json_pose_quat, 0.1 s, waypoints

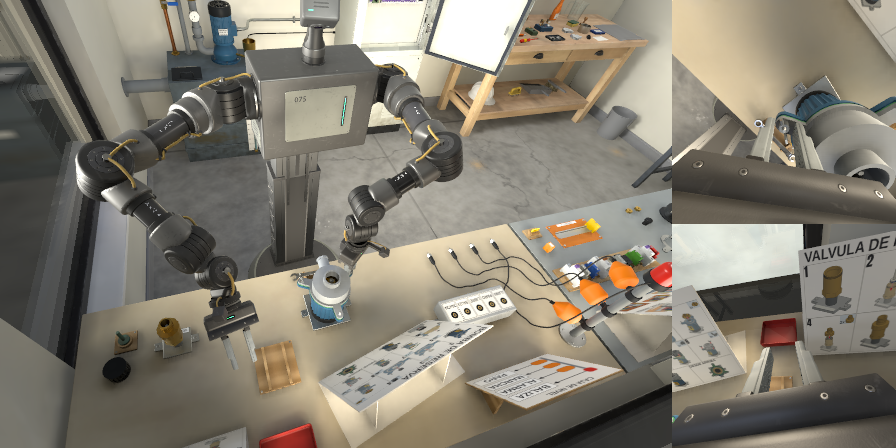R 685 -365 259, 78 7 -62, 9 -100 0, 32. L 473 7 158, -1 -1 -100, 58 -82 0, 26. Base. Camera 985 -350 1082, -57 31 -76, 36 93 11
{"right": {"position": [0.685, -0.365, 0.259], "rotation": [0.021, -0.898, -0.041, -0.437], "gripper": 0.032}, "left": {"position": [0.473, 0.007, 0.158], "rotation": [0.002, 0.953, 0.304, -0.004], "gripper": 0.026}, "base": [0.000, 0.000, 0.000]}

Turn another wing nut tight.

{"right": {"position": [0.685, -0.364, 0.258]}, "left": {"position": [0.474, 0.007, 0.158], "rotation": [0.001, 0.953, 0.304, -0.004], "gripper": 0.032}}
